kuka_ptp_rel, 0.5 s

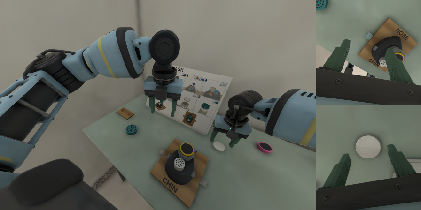R joints 133 16 -110 77 -76 77 52, 589 -85 43, 0 -1 -100, -9 100 -1, 66. L joints 136 37 -83 104 105 -102 83, 485 158 202, 0 0 -100, 23 -97 0, 63. Torso joints 334. Base. Camera 215 40 449, 71 37 -60, 46 -89 0

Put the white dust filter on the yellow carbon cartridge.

R: PTP_REL {A1 -0.31, A2 -0.34, A3 0.00, A4 -0.73, A5 0.08, A6 0.12, A7 -1.23}
L: PTP_REL {A1 4.76, A2 7.07, A3 -3.34, A4 -6.19, A5 1.25, A6 -2.32, A7 -13.11}
